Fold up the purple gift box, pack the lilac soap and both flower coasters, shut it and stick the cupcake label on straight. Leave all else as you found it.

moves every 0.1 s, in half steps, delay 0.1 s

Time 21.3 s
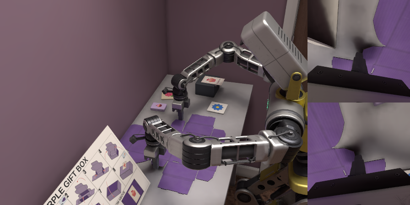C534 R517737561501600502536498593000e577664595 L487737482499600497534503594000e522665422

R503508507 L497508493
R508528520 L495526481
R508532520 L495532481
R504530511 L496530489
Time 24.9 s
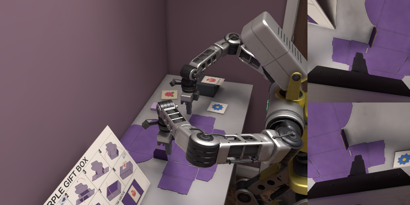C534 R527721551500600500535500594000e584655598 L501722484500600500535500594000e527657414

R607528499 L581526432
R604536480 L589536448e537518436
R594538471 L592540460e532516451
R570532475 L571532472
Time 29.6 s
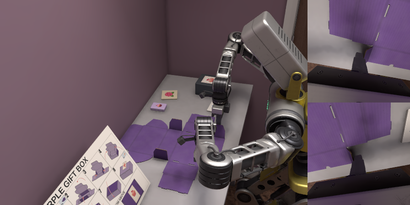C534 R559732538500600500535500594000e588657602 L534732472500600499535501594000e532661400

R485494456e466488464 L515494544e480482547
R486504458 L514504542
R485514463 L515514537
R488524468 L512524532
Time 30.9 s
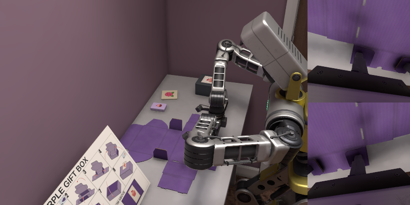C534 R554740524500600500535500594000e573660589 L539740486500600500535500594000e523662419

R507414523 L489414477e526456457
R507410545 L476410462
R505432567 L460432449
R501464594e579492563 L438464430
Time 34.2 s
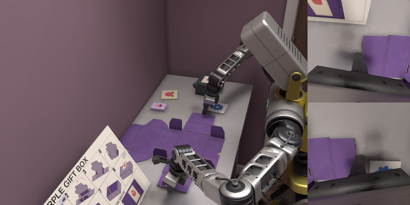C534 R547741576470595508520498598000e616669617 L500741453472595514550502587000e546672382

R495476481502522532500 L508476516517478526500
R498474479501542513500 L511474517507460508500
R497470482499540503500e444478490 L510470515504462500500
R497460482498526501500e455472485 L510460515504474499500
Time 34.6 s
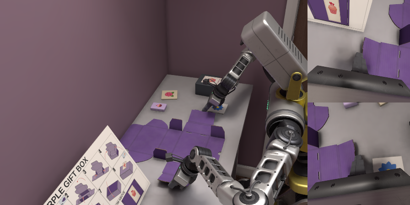C534 R547735574451585520537499593000e617671617 L501735455450585517534502594000e551674378

R493444472498512501500e464468486 L512446525502486499500e476472520
R487434462498504501500e463464482 L513434538
R481436452e451458474 L517434549
R477442442 L521442558
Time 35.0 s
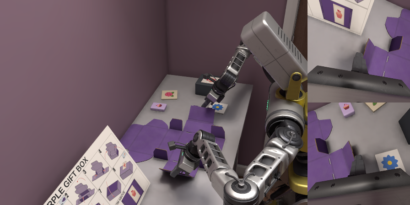C534 R545726570454585526548499588000e608664614 L503726458448585511522501598000e546669383

R474452435 L525454568
R474464429 L526466571
R472480425 L527480573
R471494426 L528492575e457466582
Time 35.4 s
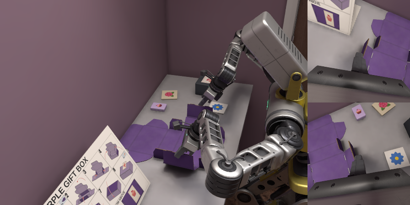C534 R540713555454585526548500588000e594656606 L509713474448585511522500598000e536661395

R473504431 L525504570e464472579
R477508442 L521510558
R485508461 L513508538
R493504481 L507504519
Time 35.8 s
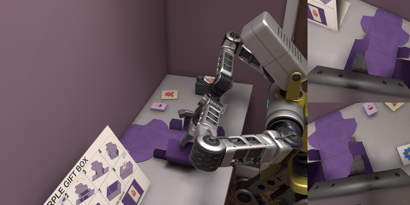C534 R534713540454585526548499588000e580654593 L514713488448585511522501598000e528655413

R497502493 L503502507
hold
hold
hold
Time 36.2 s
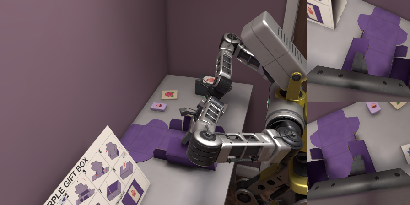C534 R533714537454585526548500588000e578654591 L516714491448585511522500598000e526655416

R507472523495484487540 L490470476499492486540
R516444541487472473540 L482440453497480471540
R525446525481494473540 L479440463502462467540
R529468493479526478516e512484502 L472460483506444467540
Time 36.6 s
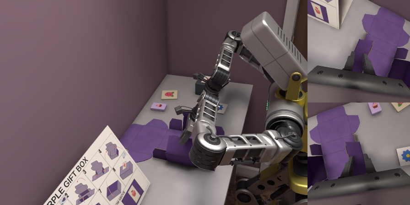C534 R535708542460590517539500592040e585653598 L513707486457590507515499599039e529653410

R530492460477558485500e481478473 L464486508511426474540
R533510437477582492500e460480453 L462506530513412480532
R536520428478592494500e454482443 L462516539516406481500
R534520424478594494500 L462518541516406481500
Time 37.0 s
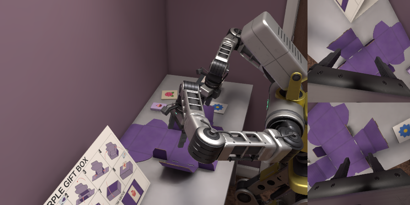C534 R542705534476596512571509570056e583649594 L507703487476597497461493592110e527652417

R536518423478594494500 L463518543517406483500
R536520421478592494500 L463526543517408483500e486514546
R528530414479588495500 L470556533512430487500e488524530
R517540407481578495500 L480582521508456493500
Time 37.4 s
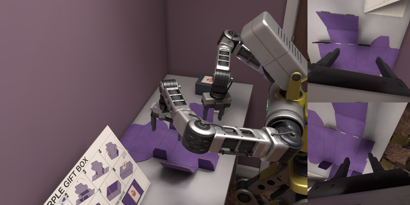C534 R549709517489599508599511505056e574647582 L498708496494600498409495542110e523654429

R497556406488550496500 L490574508505478496500
R479568409496522500500 L496548501
R471576410498506501500 L500522500
R469574416498502501500
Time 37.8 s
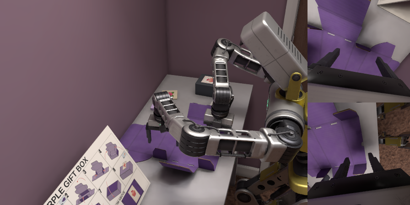C534 R549721497494600503594507465056e564651564 L496722499498600500402498522110e521661431

R475556437 L500500500
R483534462
R492514484
R496504495
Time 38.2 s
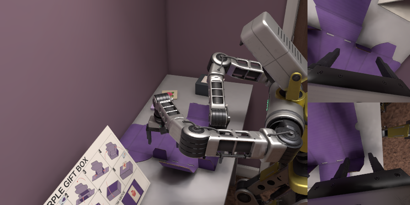C534 R544733483494600503593507464056e559659550 L496723499498600501403498522110e521661431

hold
R500500500
R500502500 L500506500
R497520499 L498534501
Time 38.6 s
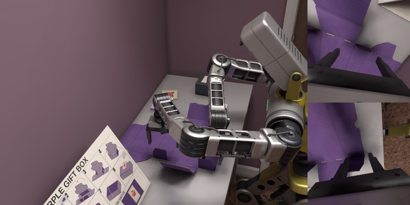C534 R544734482494600503593507464056e558659549 L496723499498600501403498522110e521661431

R494538496500502500500 L496562500500502500500
R495540498 L496574500
R497530499 L498570501
R498520501 L501556502
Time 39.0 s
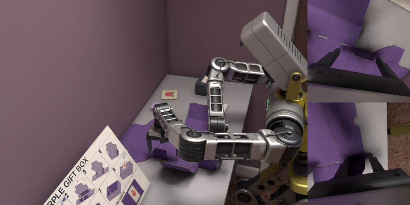C534 R543740481494600503593507464056e558663548 L495735499498600501403498523110e520667432

R494510502 L500540500
R487504505 L500530500
R478506509 L500532500
R476506510 L499534498
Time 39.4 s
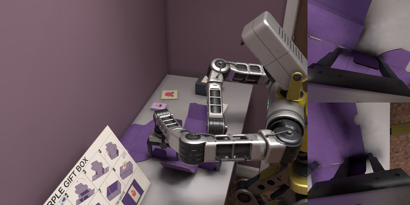C534 R542742482494600502593506464057e557664547 L495742499499600501403499523110e520671433

R476504510e501494504
R481498507
R483490507502502506500
R481476507
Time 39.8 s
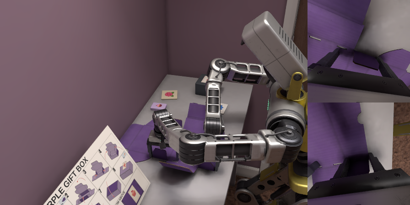C534 R541742482495600502593505464058e557664548 L495742499500600501403500523109e520671434

R478464509503500507500
R470458512
R467458515500502506500
R482476509496502512500
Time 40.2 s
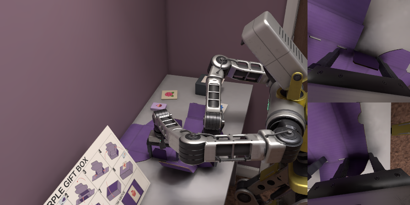C534 R539735483494600503593507464059e558661548 L495742500500600501403500523109e520671434

R504500500491500521500
R517522493486498525500
R519530493482496524500
R509528496479494523500
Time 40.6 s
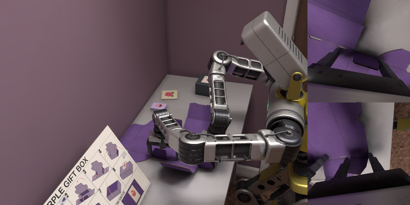C534 R541736482479598494591517463056e559658552 L495742500500600500403500523109e519671434

R495518504477492522500
R484504513474492517500
R477492522472492511500
R473488541469494504500
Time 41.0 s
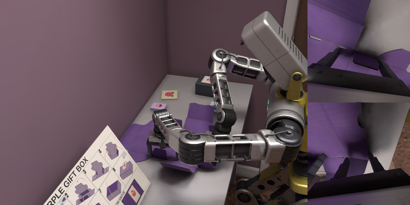C534 R541739483467592477590524465057e560659561 L495742500500600501403500523109e520671434

R467488558469496497500e541516609
R467494563474498493500e544508590
R473500558480500488500e541508570
R476502554483500485500
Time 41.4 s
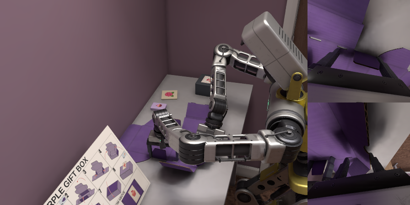C534 R537736493471583453592512464058e568662582 L495742500500600501403500523109e520672434

R479502549486500486500
R486502529491500493500
R490502513497500497500
hold
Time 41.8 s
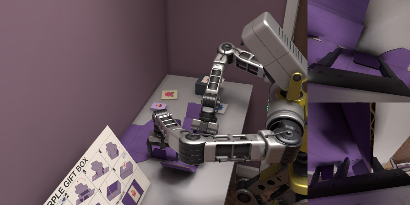C534 R534736501477581446593502463057e574666592 L495742500500600501403500523109e520672434

hold
R495502504500500500460
R495502504500500500460
R494502502501500497460
